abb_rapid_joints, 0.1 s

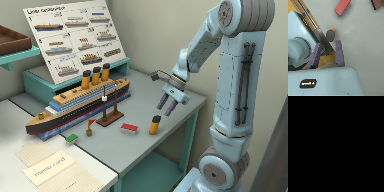R joints 4 3 -35 135 19 72 27, 339 -88 95, 19 51 -84, 93 -36 -1, 37. Torso joints 334. Camera -53 577 571, 50 -71 -49, -79 -61 6
MoveAbsJ [3.5,3.5,-35.4,134.7,19.2,71.7,27.0], vmax, fine, tool0;
g_MoveTo 36.9;
Set_torso [334.0];

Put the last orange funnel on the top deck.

MoveAbsJ [3.1,4.2,-34.9,136.0,21.6,69.0,26.7], vmax, fine, tool0;
